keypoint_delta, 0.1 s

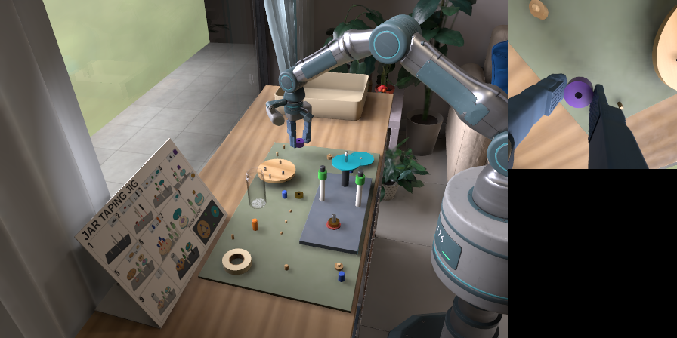R 87 796 1308, -1 100 0, -93 -1 -37, 36. Base. Camera 856, -4 57 82, 100 8 0

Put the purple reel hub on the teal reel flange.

R521473459493500497510501504 B500500500
